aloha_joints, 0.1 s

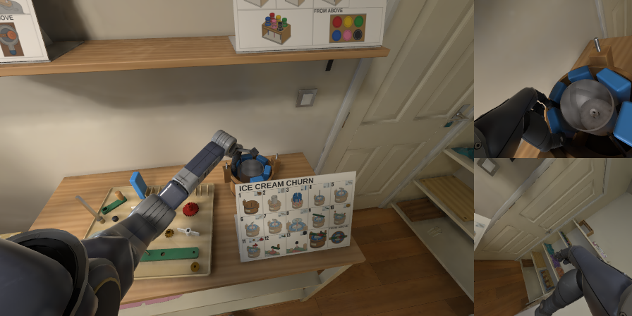R joints 105 84 -58 139 58 -85 42, 357 -402 1280, 26 -33 -91, 89 -29 36, 96, tips 15 -12 123, 21 106 124, 4 106 125, -13 107 122, -28 104 102. L joints 20 51 -46 58 21 -62 19, 678 187 994, -1 3 -100, -100 1 1, 33, tips 16 -14 125, 15 -78 126, 6 -45 62, -10 -43 56, -22 -42 50. Torso joints 732. Base. Camera 112 22 1597, 69 20 -69, 28 -96 0
[0.349, 0.887, -0.808, 1.009, 0.368, -1.086, 0.340, 0.34, 0.016, -0.014, 0.125, 0.015, -0.078, 0.126, 0.006, -0.045, 0.062, -0.010, -0.043, 0.056, -0.022, -0.042, 0.050, 1.837, 1.460, -1.013, 2.427, 1.013, -1.489, 0.740, 1.00, 0.015, -0.012, 0.123, 0.021, 0.106, 0.124, 0.004, 0.106, 0.125, -0.013, 0.107, 0.122, -0.028, 0.104, 0.102, 0.732, 0.000, 0.000, 0.000]

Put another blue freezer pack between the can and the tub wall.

[0.350, 0.886, -0.807, 1.015, 0.367, -1.092, 0.341, 0.37, 0.016, -0.011, 0.124, 0.015, -0.081, 0.126, 0.006, -0.045, 0.062, -0.010, -0.043, 0.056, -0.022, -0.042, 0.050, 1.837, 1.460, -1.013, 2.427, 1.013, -1.489, 0.740, 1.00, 0.015, -0.012, 0.123, 0.021, 0.106, 0.124, 0.004, 0.106, 0.125, -0.013, 0.107, 0.122, -0.028, 0.104, 0.102, 0.732, 0.000, 0.000, 0.001]
